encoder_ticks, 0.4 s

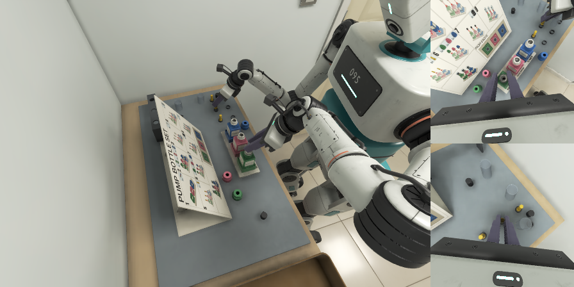R joints 19 -2 -2 112 -17 -103 24, 522 -288 60, 44 -24 -87, -49 -87 0, 11. L joints 111 34 -110 133 67 -62 76, 412 48 167, 43 -25 -87, -50 -86 0, 27. Torso joints 367. Base. Camera 541 467 754, -1 -59 -81, -100 3 -1
2260,2026,2027,3321,1857,871,2318,11,3308,2439,792,3556,2812,1344,2909,27,367,0,0,2048

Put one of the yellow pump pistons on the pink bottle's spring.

2354,2022,1979,3324,1982,802,2155,8,3371,2600,755,3547,3057,1289,2643,27,367,0,0,2048
